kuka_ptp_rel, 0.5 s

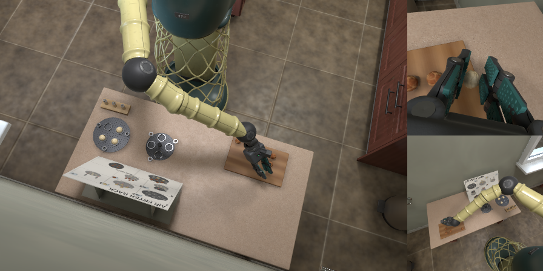R joints 93 -14 57 80 44 33 82, 709 469 93, 45 54 -71, 77 -64 0, 25. Torso joints 814. Camera 1051 211 1442, -32 -3 -95, -18 98 3

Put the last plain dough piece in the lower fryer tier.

PTP_REL {A1 1.20, A2 10.15, A3 1.25, A4 15.52, A5 -8.23, A6 13.41, A7 13.06}
GRIP(24.9)
